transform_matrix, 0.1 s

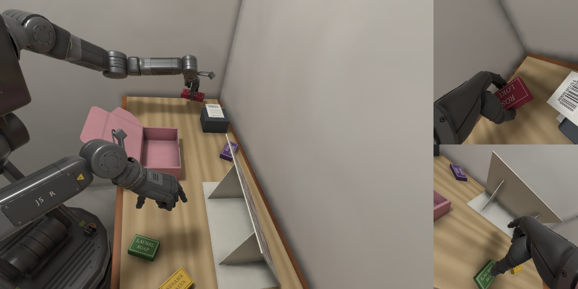R 535 87 174, 7 4 -100, 82 56 8, 72, tips 15 -12 123, 15 106 124, 6 44 75, -10 40 66, -22 39 60. L 304 768 93, 1 0 -100, 23 -97 0, 53, tips 15 -14 124, 23 -82 125, 7 -82 125, -10 -42 56, -22 -42 51. Base. Camera 708 -237 716, -16 74 -65, 91 36 19
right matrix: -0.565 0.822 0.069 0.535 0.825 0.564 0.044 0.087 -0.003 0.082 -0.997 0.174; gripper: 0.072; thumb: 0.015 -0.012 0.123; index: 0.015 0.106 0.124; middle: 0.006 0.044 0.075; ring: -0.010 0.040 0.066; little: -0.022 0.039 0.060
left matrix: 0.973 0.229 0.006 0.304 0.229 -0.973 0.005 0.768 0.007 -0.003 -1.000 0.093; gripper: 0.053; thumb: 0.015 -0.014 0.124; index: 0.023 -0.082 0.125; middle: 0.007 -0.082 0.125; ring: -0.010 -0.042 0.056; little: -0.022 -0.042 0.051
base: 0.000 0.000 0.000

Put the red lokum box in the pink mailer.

right matrix: -0.565 0.822 0.069 0.535 0.825 0.563 0.044 0.086 -0.003 0.082 -0.997 0.174; gripper: 0.071; index: 0.015 0.105 0.124; ring: -0.009 0.040 0.066; little: -0.021 0.039 0.060
left matrix: 1.000 0.005 0.006 0.307 0.005 -1.000 0.002 0.736 0.006 -0.002 -1.000 0.121; gripper: 0.038; thumb: 0.016 -0.036 0.120; index: 0.022 -0.071 0.124; middle: 0.006 -0.071 0.123
